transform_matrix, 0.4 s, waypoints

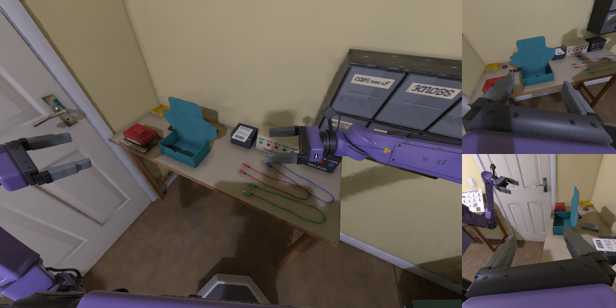R 472 -96 1074, 14 96 -23, 99 -14 4, 94. L 389 432 1097, 81 -49 -32, -58 -77 -28, 94. Base. Camera 130 5 1386, 69 4 -73, 6 -100 0
right matrix: -0.003 0.990 0.143 0.472 0.231 -0.138 0.963 -0.096 0.973 0.036 -0.229 1.074; gripper: 0.094
left matrix: 0.111 -0.580 0.807 0.389 -0.412 -0.766 -0.494 0.432 0.904 -0.277 -0.324 1.097; gripper: 0.094
base: 0.000 0.000 0.000

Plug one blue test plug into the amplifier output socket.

right matrix: -0.021 0.923 0.384 0.537 0.146 -0.377 0.915 -0.079 0.989 0.075 -0.127 1.057
